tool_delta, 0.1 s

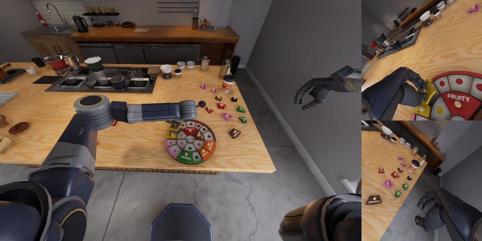R 476 317 356, 0 100 0, 3 0 100, 20, tips 15 29 124, 24 64 125, 6 64 125, -10 40 66, -21 39 60. L -25 520 418, 0 100 0, 55 0 -83, 6, tips 15 -37 125, 24 -59 126, 7 -58 125, -10 -40 65, -21 -39 58. Base. Camera 1538, 0 76 65, 100 0 0

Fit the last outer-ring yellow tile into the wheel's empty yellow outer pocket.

R500500500500500500499t500500500i500500500m500500500r500501500l500500500 L499500504500500503497t500498499i500501500m500501500r500500500l500500500 B500500500
